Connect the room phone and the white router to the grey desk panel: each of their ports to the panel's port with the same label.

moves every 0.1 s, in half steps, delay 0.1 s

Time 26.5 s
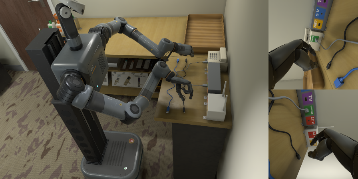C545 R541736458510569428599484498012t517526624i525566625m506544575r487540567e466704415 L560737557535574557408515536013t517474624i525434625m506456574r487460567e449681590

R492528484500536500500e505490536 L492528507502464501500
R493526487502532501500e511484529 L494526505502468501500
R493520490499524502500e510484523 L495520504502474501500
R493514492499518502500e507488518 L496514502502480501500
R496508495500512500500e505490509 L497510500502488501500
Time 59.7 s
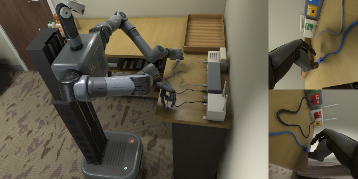C545 R516744457487574434593486466015t517524623i525568625m506544575r487540567e483664420 L543744562518574564402513512014t517475623i525432625m506457575r487460566e451673592

hold
hold
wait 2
R498502499500494500500 L499504502500504500500
R495504496501486498500 L498508503500508500500
R493508492501478498500 L498512506500510500500
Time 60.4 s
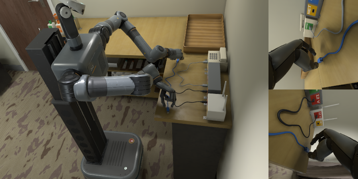C545 R516744457489574434594486468015t517524623i525568625m506544575r487540567e483664420 L543745562519574564402513513014t517475623i525432625m506457575r487460566e451672592

R492512491500476500500 L497514508500510500500
R495516494500484500500 L498516506
R500516497501492498500 L499516502
R500514500 L500512500498502499500
R500510500 L500508500
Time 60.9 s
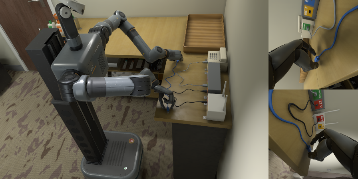C545 R515748456500575434597485483015t517524623i525568625m506544575r487540567e484663417 L543748563523574563403513519014t517475623i525432625m506457575r487460566e449672592

L500504500500500500500
hold
Lt501501501
hold
Rt501502501i500496500 Lt501499500i500502500
Rt500504501i499494500 Lt501495500i500505500
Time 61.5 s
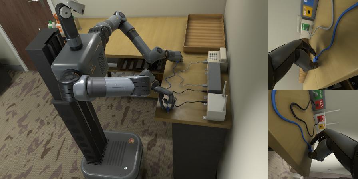C545 R515749456500575434597485483015t516525623i525568625m506544575r487540567e483663417 L543749563523575563403514520014t516475624i525432625m506457575r487460566e449673592

Rt500505500i499494500
R501502498t500506500i499494500 Li500505500
Rt501506500i500493500 Lt500496500i499505500
Rt500505500i499493500 L499502502t500496500i499506500
Rt500506500i499492499 Lt500496500i499507500
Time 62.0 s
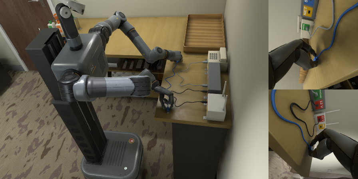C545 R515749456500575434597485483005t516531624i525561626m506544575r487540567e484663417 L543749563523575562403514520006t517469624i525436625m506457575r487460566e449673592

R498504499499500502500t500504499i499493498 Lt500496500i499507499
Rt501509497i499489495m500500498r500501498 Lt500499500i500504499
Rt503514495i499484493m500500497r500500497 Lt501494498i499509497m500500499r500500499
Rt503515495i499483493 Lt502488496i499514495m500500497r500500497
Rm500500497r500500497 Lt502485495i499516493
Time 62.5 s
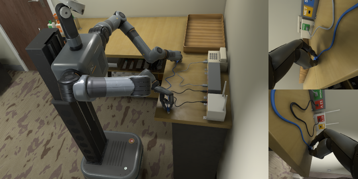C545 R515749455500574433597485483001t515533624i524558625m506544573r487541565e483663417 L543749563524575562403514520002t516467624i525440626m506457575r487460566e449673592

R497502500m500500497r500500497 Lm500500497r500500497
R497498500500496500500m500500497r500500497 L497498500500504500500i499517494m500500497r500500497
R497494500500492500500m500500497r500500497 L497494500500508500500i499516494m500500497r500500497
R498484499500486500500t504512496i499486494m500500497 L499484502500516500500t504488496i499514495m500500497r500500497
R498476499501480498500t504508498i499490497m500500497r500501497e503462487 L500474500500522500500t504493498i499509497m500500497r500500497
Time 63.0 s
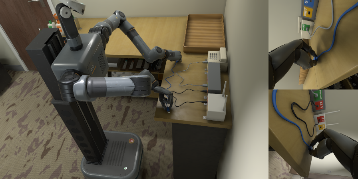C545 R515748456502574433598485486000t515534623i524558625m506544569r487540560e484663417 L542749563525575562404514523000t515465623i525442625m506457570r487460561e448671593

R500470497501474498500t504507498i499492497m500500497e503458482 L500468497498528499500t504494499i499508498m500500497
R504468495501470498500m500501498r500501499e501454473 L502468491497534500500m500500497r500499498
R512470491501468498500r500501500 L508470483497536500500t502492498i499509497m500499498
R520472490501468498500 L513472477498536499500t502490497i499510496m500499498r500499499
R526478490500468500500 L516476472500534500500t502491498i499508497r500499499
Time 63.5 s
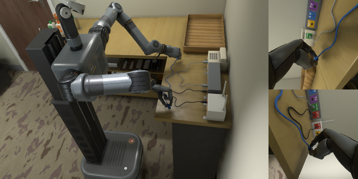C545 R516741455520575437598483511002t516533624i524558625m506545565r487541558e484651411 L544741561541575551413515548002t516467624i525441626m506456565r487459558e445656594

R530480488500468500500t502509498i499491497 L520478467500534500500t502490497i499510496r500499499
R534482486503468500500t502508498 L526480462498536499500t502492498i499509497r500499499
R537484485503468500500t502509498e487460465 L526484460497536500500r500499500
R543490483501468498500t503510497i499489496r500501499e487468465 L530488455497534500500t503490497i499510496
R550494481501468498500t503512497i499488496m500500499 L536492450498534499500t503489497i499512496
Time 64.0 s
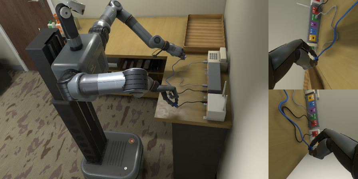C545 R525735452538575446590482540002t516533624i524558625m506545565r487542558e481641401 L550735551556575534434516573002t516466624i525441625m506456564r486458557e445654594

R557496478503468500500t503513496i499487495e482500441 L539498442498536499500t503487496i499513495
R560498478504468498500t503515496i499485495e479522426 L543498437497536500500t503486496i499514495m500499499
R561502476502468497500t504516495i499484494e478530430 L544500436497534500500t504485495i499516494
R560502475501468498500e476530436 L544500436497534498500
R554504479501468498500e475534440 L540506448498536499500e532580469
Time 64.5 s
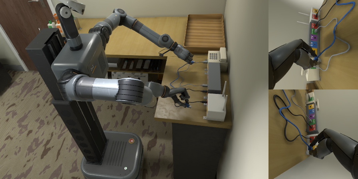C545 R541734447554575461574481564001t516534623i524558626m506545564r486543557e477642386 L562735535564575513461518590001t516466623i525441625m506455563r486457557e452670592

R549508482504466498500e477534452 L536510460498536499500r500500499e532574464
R538516486504466498500 L528516476497534500500e530560465
R531520489502468497500 L525518487497534500500
R525520491501472498500 L520520493498530499500
R517520491503476500500 L516518495498526499500
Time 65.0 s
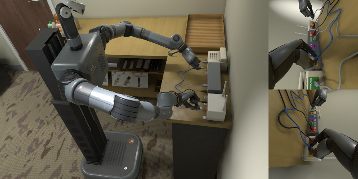C545 R553737443564574480551479584001t516534623i524558626m506545564r486543557e471651374 L571738524566575490492520598001t516466623i525441625m506455563r486457556e460687583

R511514496503484500500t504513496i499486494r500500499 L511512499498518499500t504488497i499514495
R506508495501490498500t504511497i499487495 L506508499498510499500t503492498i499510497
R503500500t503507498i499492497 L502504501500504500500t503493498i499508497r500500501
R500500500r500500501 Lm500501501
R499500502502500501500t503508498m500500501
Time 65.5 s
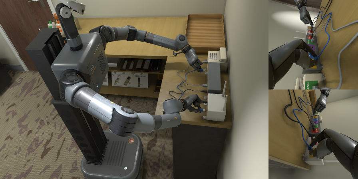C545 R556741441567573489539478590002t516533624i524558625m506545564r486543556e468660369 L574741523564574479507521598002t517466624i525441626m506455563r486457556e465691577

R499500502
hold
hold
R502498501 L503498500
R503498500 L506498499
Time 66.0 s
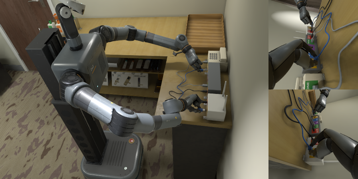C545 R556741442566574489539478589002t517532624i524558625m506545565r486543557e468661369 L574741523564574480507521598002t517467623i525441625m506456564r486457557e465691577

R505498496498498499500 L510498497497500500500
R506500495 L512498497497498500500
R507500498 L510498497
R504498501 L507500498
hold
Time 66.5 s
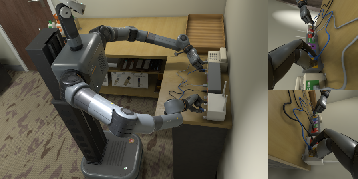C545 R558741441567574489538478590002t517532624i524558625m506545565r486543557e467661369 L576741523564574479506522597002t517467623i525441625m506456564r486457557e467692576

hold
hold
R501500498497500500500
R502500497496498499500 L503498500501498498500
R504498498 L506500499
R504500498 L506500499
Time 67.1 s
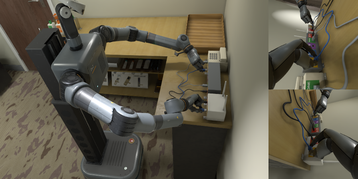C545 R558740441567573489537480591002t517532624i524558625m506545565r486543557e468661370 L577741523565574480506521597002t517467623i525441625m506456564r486457557e467692576

R506500499 L505500496
R507500498 L505500496
R507500498 L507500498
R507500498t501509498i499491497 L508500499
R508502496t501511497i499490496 Lt501491498i499509497
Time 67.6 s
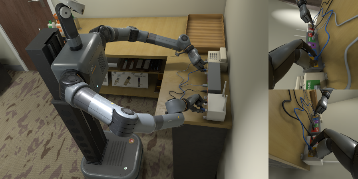C545 R559740441567573489537480591002t517532624i524558625m506545565r486543557e468662370 L578741522565574480506521598002t517467624i525441625m506456564r486457557e469692574

Rt501512497i499488496m500500499 Lt501489497i499511496
Rt502514496i499487495 L504500498t501488497i499512496
R505500496500502500500t502515496i499486495r500500499 Lt502487496i499514495
Rt503516495i499484494 Lt502485495i499515494m500499499
hold
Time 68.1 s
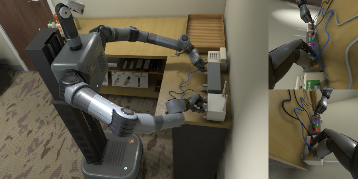C545 R559741441567573488537480591002t517533624i524558625m506545564r486543557e468662370 L579741522565574480506521598001t517466624i525441625m506456564r486457557e469692574

Li499515494
Rt503522492i498478490 L506500499t504479492i498521491
R510502497t504527489i498473487 L508502499t505473489i498526487
R514502495t504528488i498473486 L510502497i498527487
R518502493i498473486 L514502495
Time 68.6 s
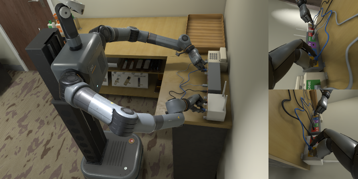C545 R559741441567573488538480591001t516534623i524557625m506545564r486543556e468662370 L579741522565574480506521598001t516465623i524442625m506455563r486457557e470692574

R520502493 L518502496
R523502493 L521502496
R526504492 L524504495
R529504492 L526504495
R531504489 L526506495
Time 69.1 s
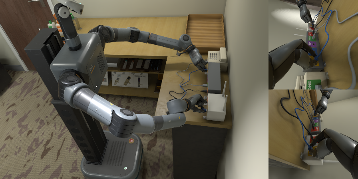C545 R560741440567574489537480591001t516534623i524557625m506545564r486543556e468664370 L580741522565574480506521598001t516465623i524442625m506455563r486457557e472692572

R531504489 L526506495
R529504492
hold
R520504493 L520504497
R512502494 L511504499
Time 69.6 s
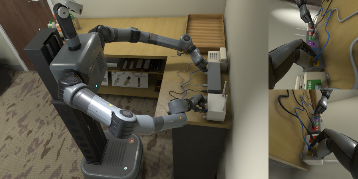C545 R562741440567574489537480591001t516533623i524557625m506545564r486543556e468666371 L581741522564574480506521598001t517465623i524442625m506455563r486457557e473692571

R508502496e502486501 L507502498
Re503492502
R509502495 L510502497
R509502495
L510502497
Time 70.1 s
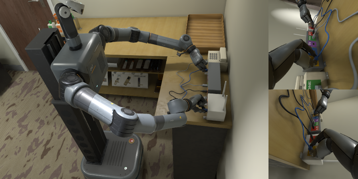C545 R561741440567573488538480590001t515534623i524557625m506545564r486543556e468664371 L581741522565574480506521598001t516465623i524442625m506455563r486457557e471692572

R510502497t504522493i498478490m500500499 L507502500t504479492i498522490r500500499
R507502498t504516495i499483493 Lt503485495i499516493
R504500498t503513497i499487495 L504500501t503489497i499513495
R502500497t503510497i499489496 L503500500t503491497i499511496
R500500497t502509498i499491497 L500500500t502493498i499509497
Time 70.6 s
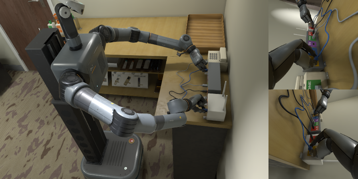C545 R561741440567573488538480590001t516533623i524557625m506545563r486543556e468663371 L581741522565574480506521598001t516466623i524442625m506455563r486457556e471692572

R498500499t502507498i499492497m500500501 L497500500t502494499i499507498m500501501r500500501
R498500499t502506499m500500502r500499501 Lt502495499i499506498m500501502r500500502
Rt502505499i499493498m500500503r500499502 L498500499t502495499i499505498m500501503r500501503
R498500499m500499503r500499503 Lm500500503r500501503
Rt502505499i499493498m500499503r500499503 Lt502496499m500500503
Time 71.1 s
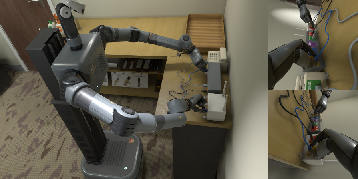C545 R561741440567573488538480590002t516533624i524558626m506545565r487542557e468662370 L580741522565573480506521598002t516467624i525441625m506456565r487457558e471692573

Rt502504499m500499503r500499503 Lr500501502
R497500500t501502500i500496499m500500501r500500501 L497498500t502498499i500503499r500500501
R496498499t500501500i500499500m500501498r500501498 L496494502t500499500i500501500m500500499r500500499
R496494499t500499500i500501500 L493490502t500501500i500499500
R493486500t500498500i500501500 L492482504t500501500i500498500
R490480500t500498500i500502500 L490474507t500502500i500498500m500500499
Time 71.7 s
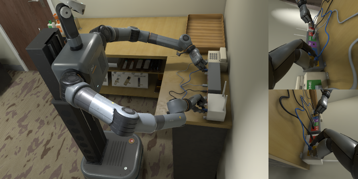C545 R561740440567573488538480590004t516532624i525560626m506545566r487542559e468662370 L580740522565574480506521598004t516468624i525440626m506456567r487458559e470692574

R486476499t500497500i500502500 L485472513500498500500t500503500i500496500m500500501r500500501
R480476500500502500500t501493499i501508499m500499503r500499503 L481472525501494498500t501508500i501492500m500501504r500501504
R468474498497508500500t501488500i501512499m500500505r500499505 L473474542502488497500t501512500i501488500m500500505r500501505
R454472495496516499500t501489500i501512499m500499507r500499506e505420514 L464474560504484495500m500500506r500501505
R438472492495522496500t501494500m500500506r500499505e501422516 L456478577504480495500r500500504
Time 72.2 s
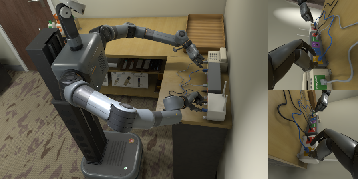C545 R556734440567573486540481590014t516524624i525567625m506544568r487541561e468652369 L575733528566573484501520598015t516476624i525432625m506456570r487459563e463687581

R427474490494528498500t500498500i500503500e490448500 L454478586504476495500m500500503
R421476487492532497500r500500502e484480485 L454478586505476494500
R423478486492530497500m500500501e487490487 L457478578506478495500
R433480489494526498500r500500501e492492494 L461482571506480495500
R449484494494520498500e495504491 L470486558504484495500
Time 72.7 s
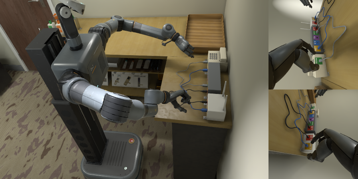C545 R537727436563570466560483578024t517518624i526575625m506544574r487540566e465640369 L563727551571570502481516597024t517482624i526426625m506456575r487459566e444678592

R467490497496514499500e496514492 L480492543502488497500
R481494498497508500500e498512496 L489496524
L495500509
L499500502500498500500
R502500501
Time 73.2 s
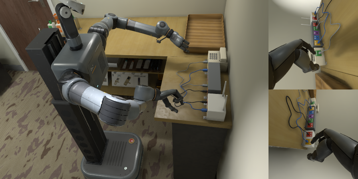C545 R528724435559569457569486571024t517518624i526575625m506544575r487540567e464641367 L558724561572568510473515595024t517482624i526426625m506456575r487459566e435675595

L500500500
hold
hold
hold
hold
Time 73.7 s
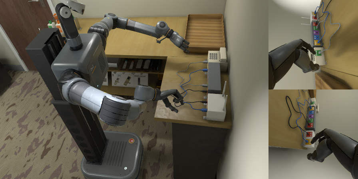C545 R528724435559569457569486571024t517518624i526575625m506544575r487540567e464641367 L558725561572568511472515595024t517482624i526426625m506456575r487459566e435674595

hold
hold
hold
hold
hold
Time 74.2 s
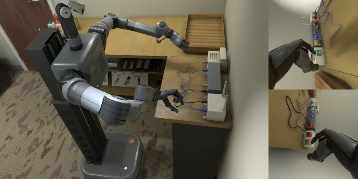C545 R528724435559569457569485571024t517518624i526575625m506544575r487540567e464641367 L558725561572568511472515595024t517482624i526426625m506456575r487459566e435674595

done
